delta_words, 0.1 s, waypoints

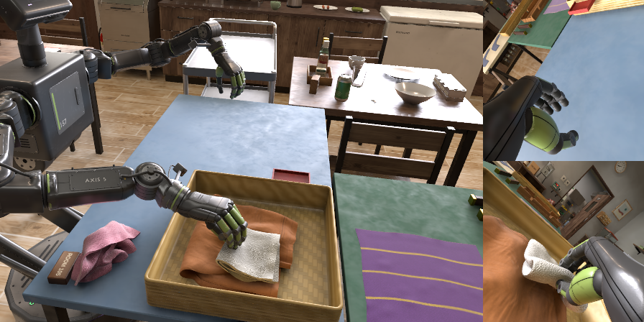R 10 588 634, 48 85 -23, 84 -52 -16, 6, tips 12 40 122, 22 60 125, 4 63 124, -12 58 122, -28 59 109. L -27 517 1321, -1 100 1, -77 -1 64, 41, tips 15 -19 124, 21 -75 125, 4 -75 125, -12 -76 122, -28 -77 109. Base. Camera 667, 3 52 85, 100 -5 0

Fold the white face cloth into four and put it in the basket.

R left 2 down 2 away 1 tipaway 0 close 6t504512495i499492498m500496499r500499500 L right 1 down 1 away 1 tipaway 0 close 1t499500500i500500500m500500500r500502500l500500500 B500499500
